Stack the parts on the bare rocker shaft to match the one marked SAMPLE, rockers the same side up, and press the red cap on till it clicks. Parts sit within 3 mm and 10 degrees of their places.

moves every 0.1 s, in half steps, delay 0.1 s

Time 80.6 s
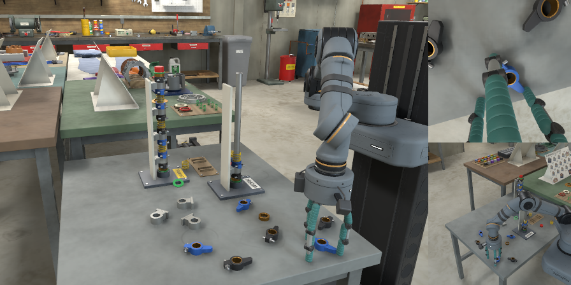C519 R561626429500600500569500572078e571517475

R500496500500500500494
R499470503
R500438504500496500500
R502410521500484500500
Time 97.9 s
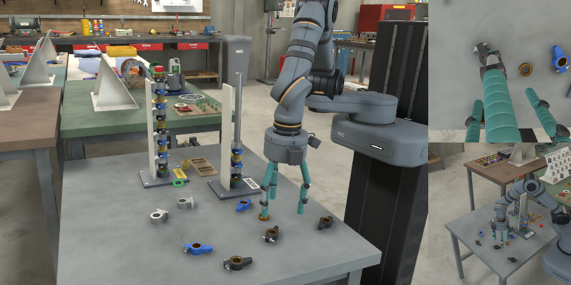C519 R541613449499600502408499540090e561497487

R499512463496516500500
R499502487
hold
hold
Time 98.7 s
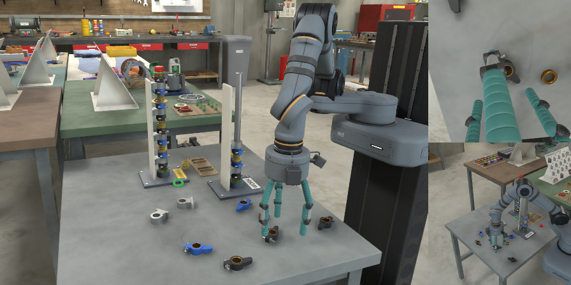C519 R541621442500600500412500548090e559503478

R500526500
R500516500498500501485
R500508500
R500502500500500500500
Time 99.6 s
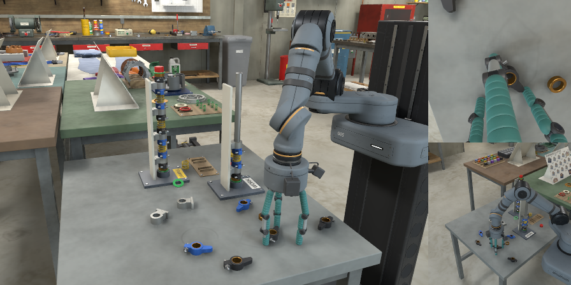C519 R541626442500600500413500548077e557507476

R498434510500496500500
R495406528500488500500
R489392550502480499505
R487388565502472499500
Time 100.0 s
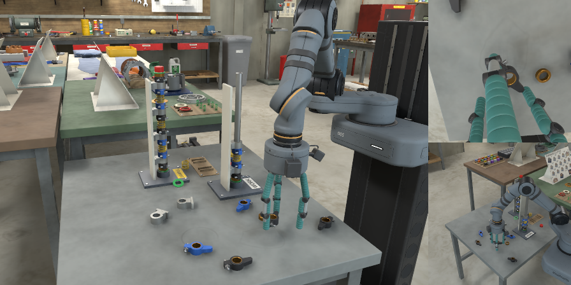C519 R540613445500600499410500545077e560499483

R486390574502468499500
R487390575502468499500
R487390575504468498500
R488390573504468498500
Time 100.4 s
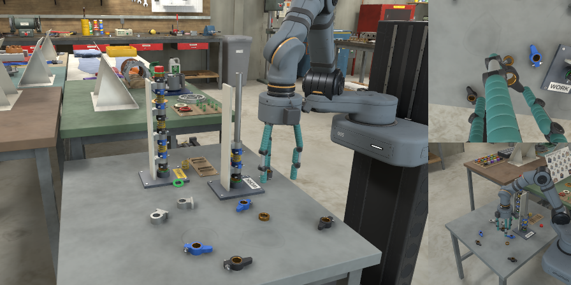C519 R537588460499600498403500523077e566485504

R489388570504470498500
R491386569504468498500
R490386568502466499500
R486388569502466499500
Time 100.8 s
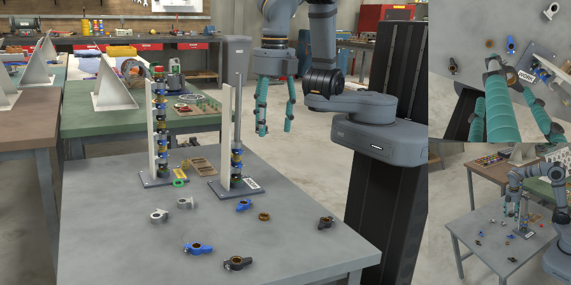C519 R535563476500600499400500498077e573479520

R484388570503466501500
R481392571503466501500
R476402571503466501500
R466428572502468499500
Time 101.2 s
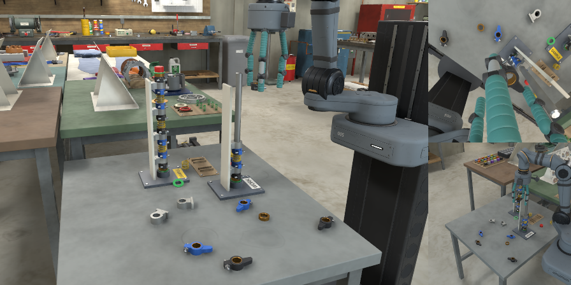C519 R531539492498600499404498472077e577478528

R457458571502472499500
R455492563504476498500
R459512552504480498500
R476510530
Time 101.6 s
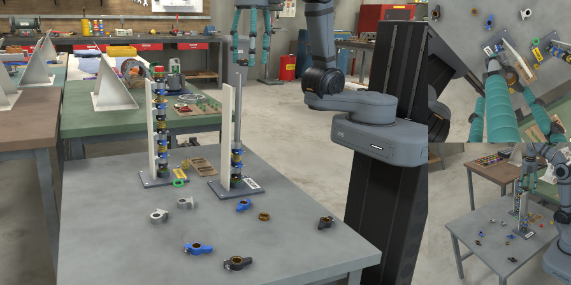C519 R523528507499600499412499452077e572479531

R491502510502498499500
hold
hold
hold
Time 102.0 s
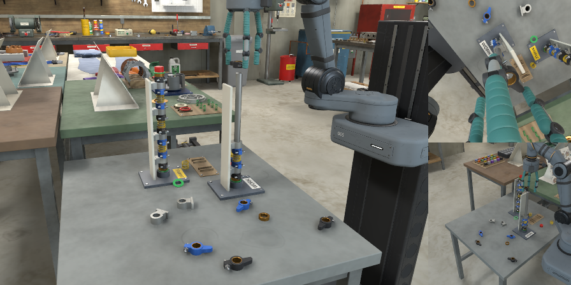C519 R520530510500600500415500448077e569480531

hold
R502500499
R502500499
hold
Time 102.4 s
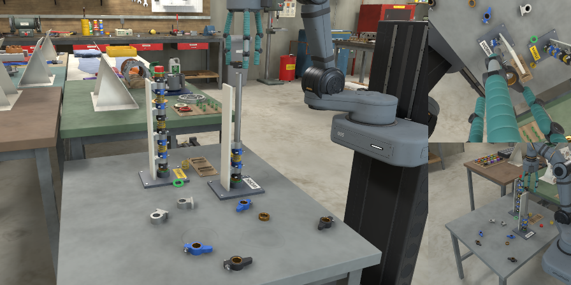C519 R520530510500600500415500448077e569480531

hold
R503504512
R505510522498502501500
R505512522
R505510515e508502518
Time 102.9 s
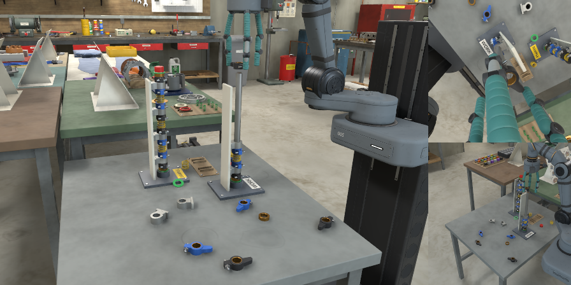C519 R521531513500600500414500448077e571479533

R502510506
R501512502
R500520500
R500528500501500502500
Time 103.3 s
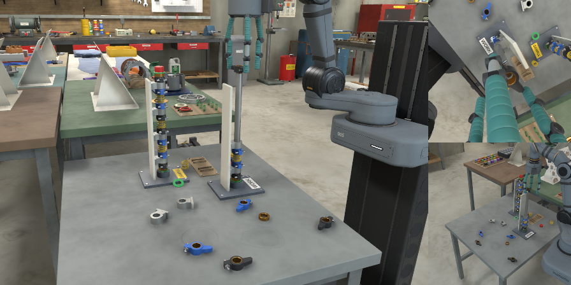C519 R521534515500600500414500449077e572480536

R501536502497500508500
R501544502492500517500
R501554502484500524500
R501566502481500528500
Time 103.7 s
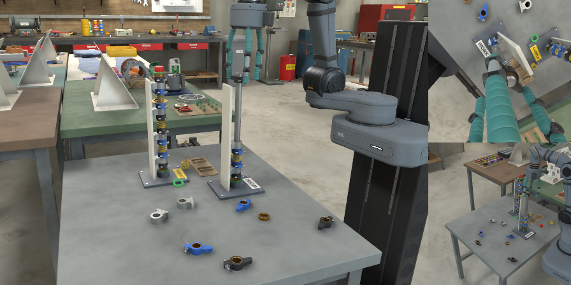C519 R521542515494600498414494449077e578479540

R503578501483500527500
R503590501486500523500
R503602501493500514500
R503608503497500503500
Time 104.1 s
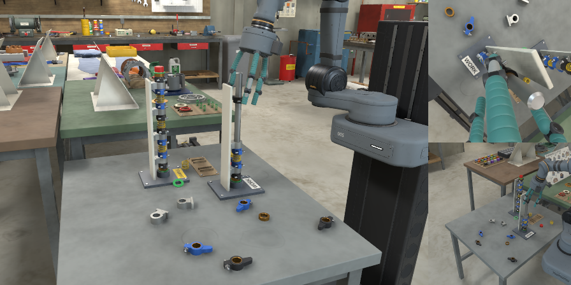C519 R521560514474595485418470451076e593478549

R503602503
R503586503
R503564503
R503544503
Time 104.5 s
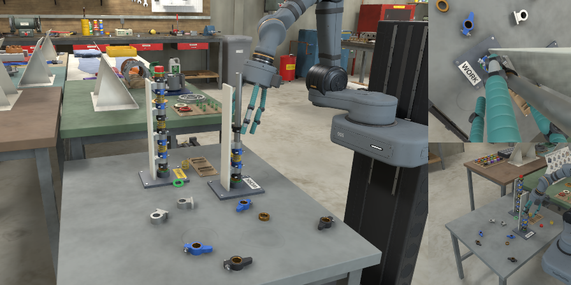C519 R520582514472595483419467452075e585478546

R503522503
hold
hold
R503502503501500497520
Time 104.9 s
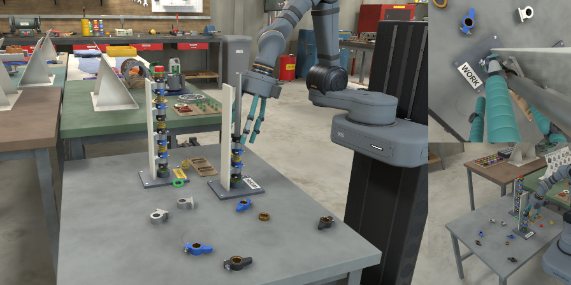C519 R520587514472594483419467452076e582479545

hold
hold
R500500500
hold
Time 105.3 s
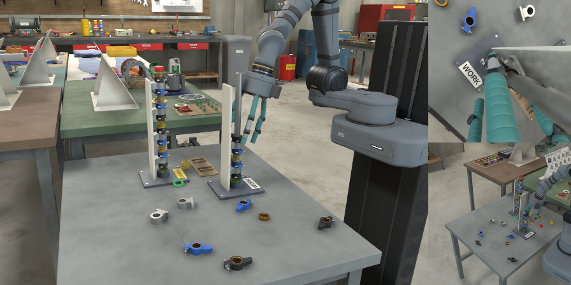C519 R521588515473595484418468452086e581479545

hold
R502496499
R510476502502500499500
R521458508504500494500
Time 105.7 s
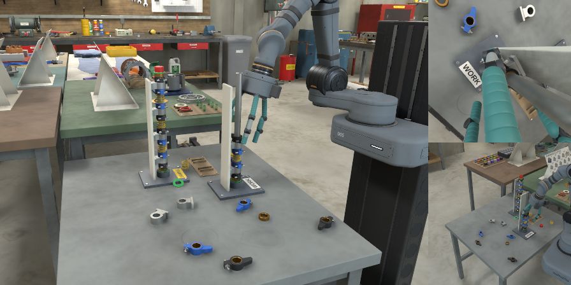C519 R521587515473595484418468452096e582479545

R538464516508500488500
R548484525510500483460
R530510544508502483460
R505530563506504489460
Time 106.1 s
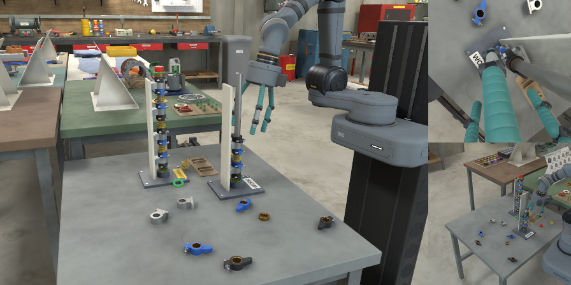C519 R528581518480597489416477450096e589478547

R489546585505504491460
R482556599505506491461
R479560607505506491500
R479558607505506491500
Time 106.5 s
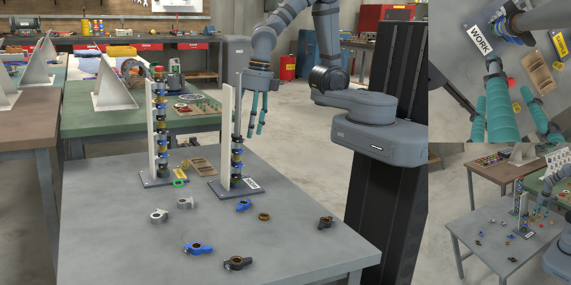C519 R527590536488599493413486452067e581479550

R480558609505506491500
R480558609506506493500
R480556605506506493500
R483552597506504493500
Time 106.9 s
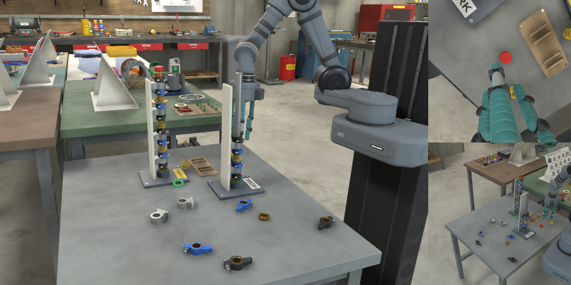C519 R522603560495600496411494456045e566486559

R487542580507504495500
R489532559506504498500
R495516533
R498504512
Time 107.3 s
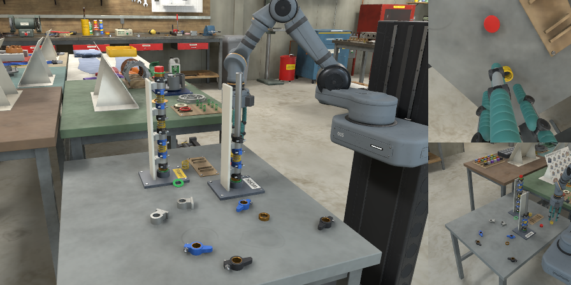C519 R519613577500600499409499458045e556494569

R498498501503500501500
hold
R499500498
R500504500
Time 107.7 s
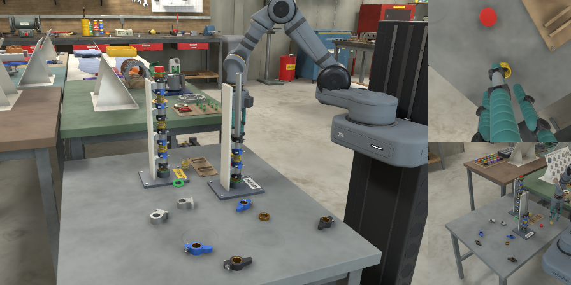C519 R519613579500600500409500459045e556495569

R498520501
R499538503
R499544503
R501540502
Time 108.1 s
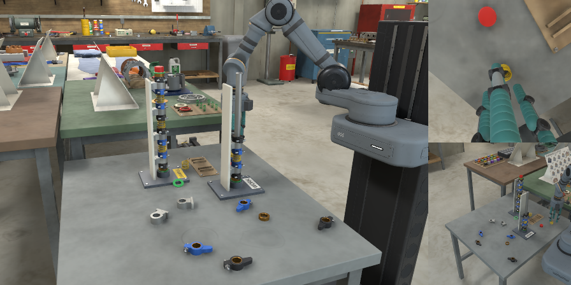C519 R519618579500600500409500459045e553497570

R500528500
R500516500500500500483
R500506500
hold
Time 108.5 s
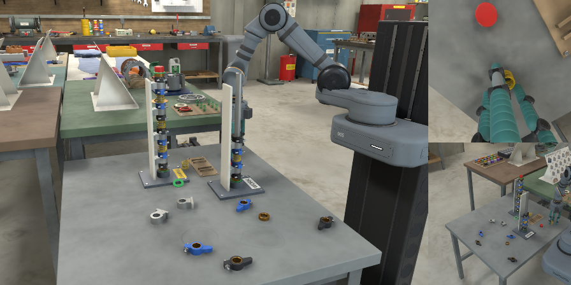C519 R519624579500600500409500459045e550501571

hold
hold
hold
R500496500500500500493
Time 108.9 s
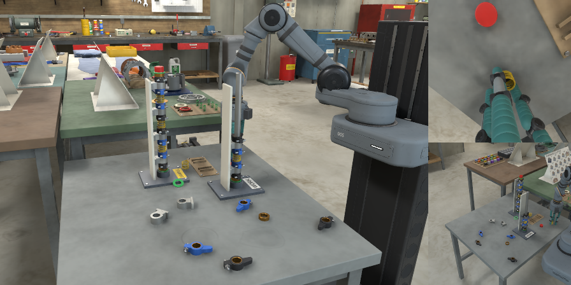C519 R519624579500600500409500459031e549501571

R499470498
R499438494
R500412476500502500500
R501398456500502500500e560446463
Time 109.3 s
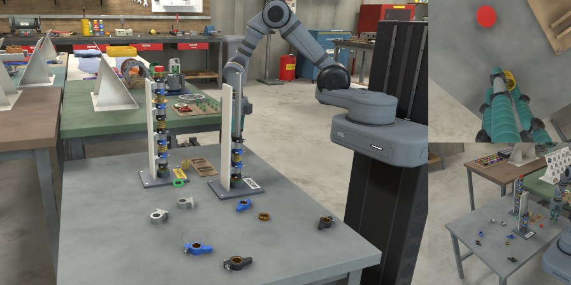C519 R518618579499600500409499459031e553497570

R500392439500504500500
R500394430498504501500
R501396428498504501500
R501396428498504501500
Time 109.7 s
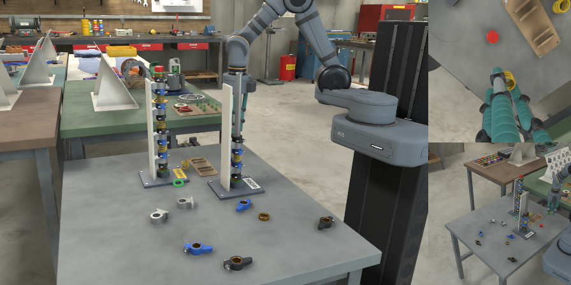C519 R519594566498600500408498461031e567485560

R502394429497504499500
R503392431499504498500
R502392434
R503392431499502498500
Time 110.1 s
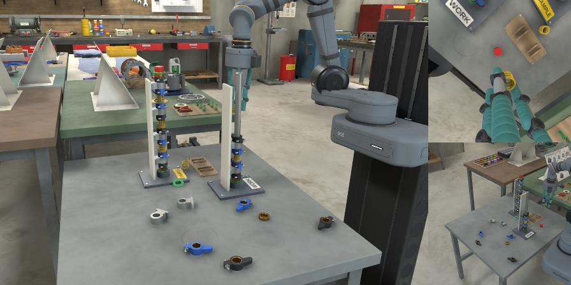C519 R520570551496600499407496464031e579479552

R502394429
R501396426
R497398427500502496500
R493402429
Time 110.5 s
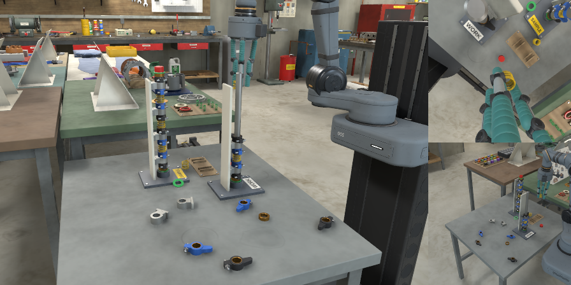C519 R521547536496600499406496465031e581478546

R489420429
R486442428501500497500
R488472431502500495500
R488498438502502495500
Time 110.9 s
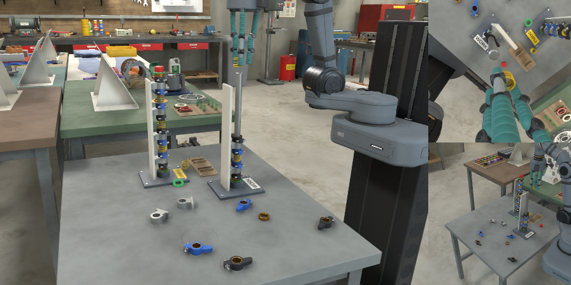C519 R519528520498600499406498466031e572479536

R492506462
hold
hold
hold
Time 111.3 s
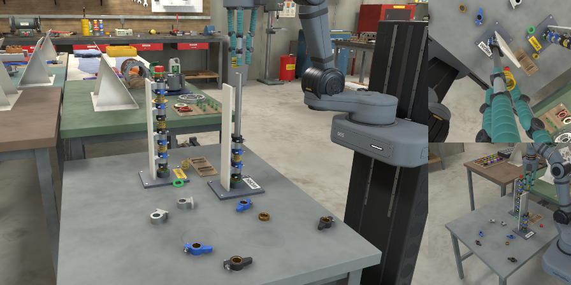C519 R518528512500600501406501466031e567480530

hold
hold
hold
hold
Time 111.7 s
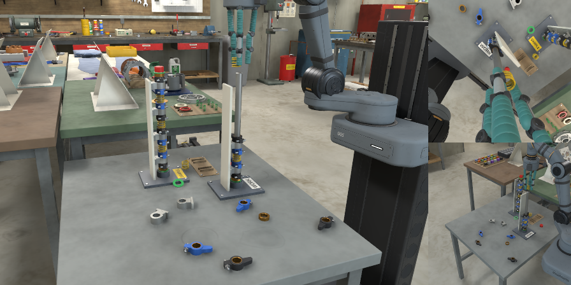C519 R518528512500600500406500466031e567480530

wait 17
R507504501
R512510502
R512512502
R507510501
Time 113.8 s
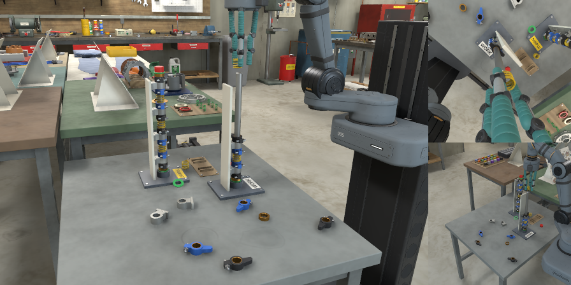C519 R519529512500600500406500466031e569480531

R504512500
R502514499
R500518500
R500526500
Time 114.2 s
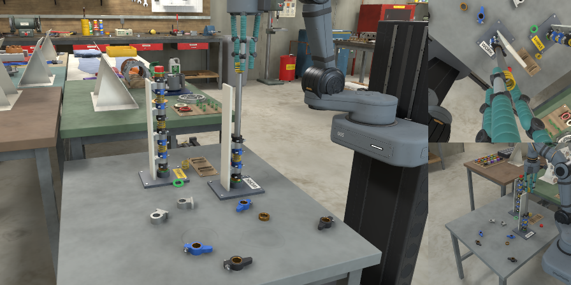C519 R520532512500600500406500466031e571479532

R501538502499500503500
R501546502497500508500
R501546502493500518500e552492541
R501546502489500531500
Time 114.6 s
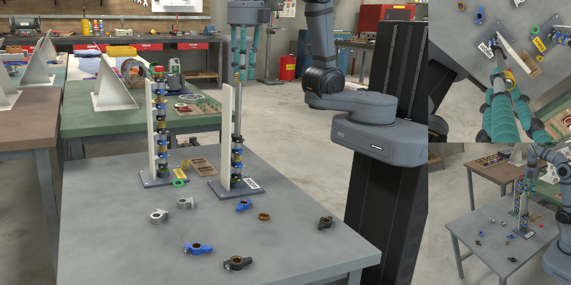C519 R520541512498600500406498467031e574479535

R503552501485500537500
R500564500485500535500
R498582501488500527500
R498594501493498518500e517502523
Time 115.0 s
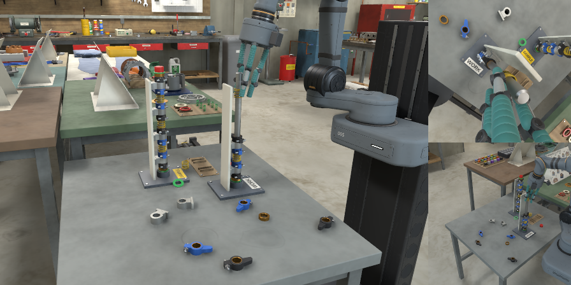C519 R520553512473596491409472468031e592477546

R499600498
R500594500
R500572500498500501504
R502548499
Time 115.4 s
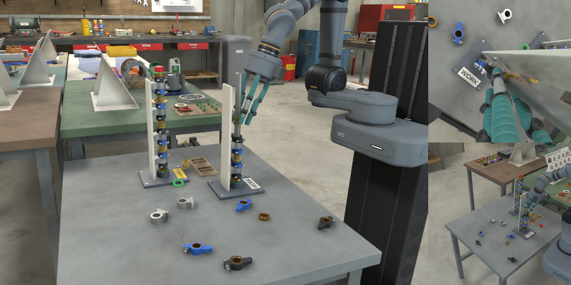C519 R520574512466593488412464469030e590478547

R502524499
R500508500
hold
hold
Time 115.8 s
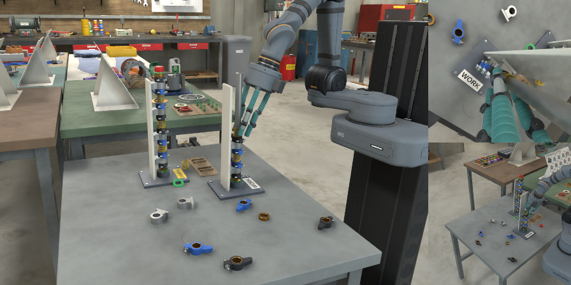C519 R520581512465593487412463469030e587478545

hold
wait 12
R500500500500500500512
hold
hold
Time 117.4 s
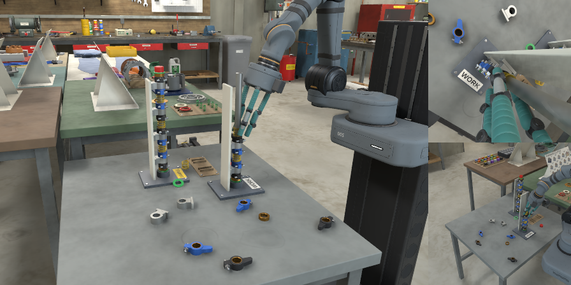C519 R520581512465593487412463469032e587478545

hold
hold
R515490504502500495500
R541476509505500487500
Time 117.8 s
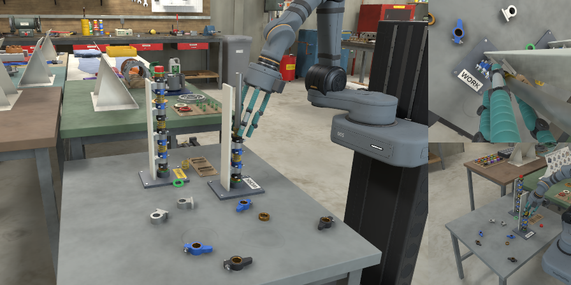C519 R521581512466593488412464469042e587478545

R557476501505506482500
R562490486505514482540e506500504
R551512456505530482540e475500478
R535534426504548483540
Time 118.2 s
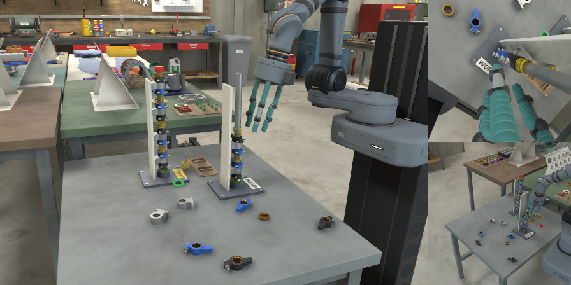C519 R533577511476597494406476476044e591477548

R515546398503556486540
R497550382500556491537
R482548377499554492500
R473546377497552493500
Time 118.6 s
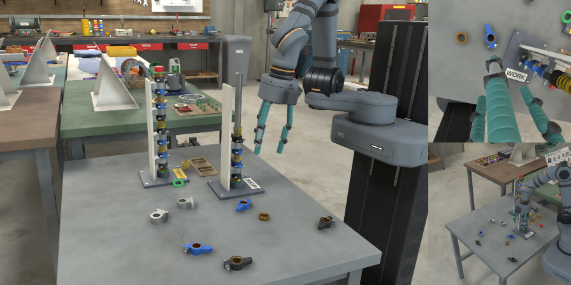C519 R535587488486599503402485516076e577479527

R467546377496550495500
R466546375494550496500
R464546376492550497500
R464546376493550499500
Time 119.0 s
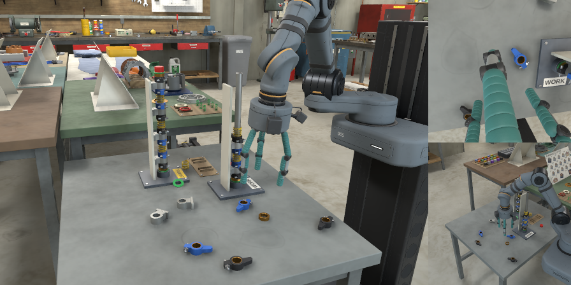C519 R528598460493600506415491553091e562489499

R464544376493550499500
R461542375493550499500
R458542379491548500500
R460542382491546500500
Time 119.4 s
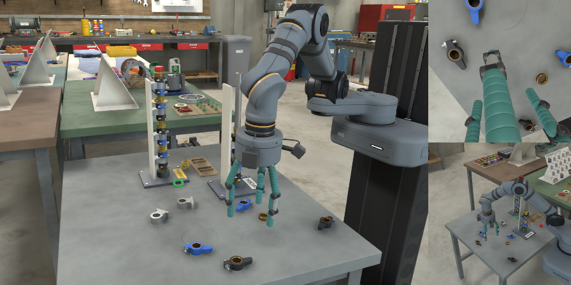C519 R521607433499600505442496581091e552504475

R465534398492540501500
R470526419493532503500
R479516450494520502500
R487506480
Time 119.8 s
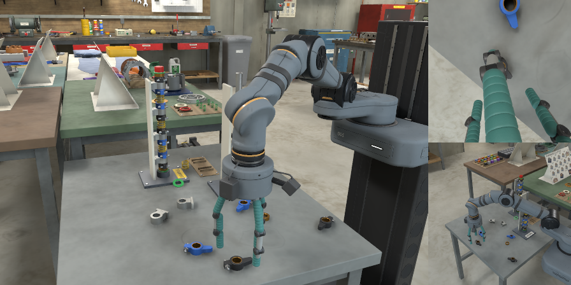C519 R515615413501600501467499594091e547520458

hold
hold
R498498501
hold
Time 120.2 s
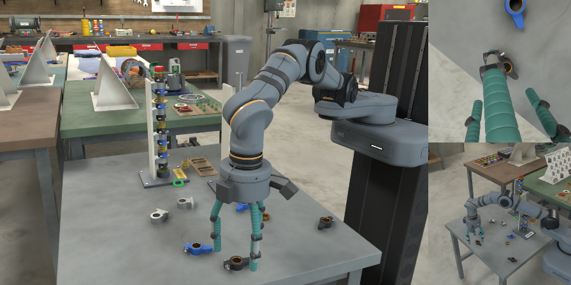C519 R514615412500600500468500595091e547523456

hold
R497498499
hold
hold
R500504500
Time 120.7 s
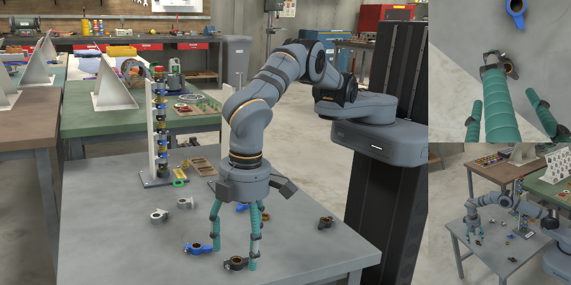C519 R514615411500600500468500595091e547522457

R501522502
R503540501500502500500
R503544501
R502540499
